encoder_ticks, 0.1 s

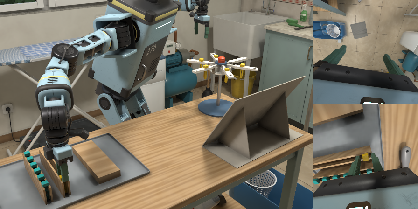R joints 118 100 -119 50 -76 72 -112, 171 -837 81, 0 0 -100, 86 -51 1, 32. L joints 112 129 -80 132 -83 99 -126, 162 539 239, 0 0 -100, -77 64 0, 110. Torso joints 457. Base. Camera 856 -1549 770, -39 82 -42, 90 43 0
3385,3190,690,2613,1182,2867,775,32,3324,3520,1139,3555,1103,3177,609,110,457,0,0,2048

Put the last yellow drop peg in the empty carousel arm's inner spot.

3384,3187,678,2610,1193,2859,772,11,3324,3520,1139,3556,1103,3177,610,110,457,0,0,2048
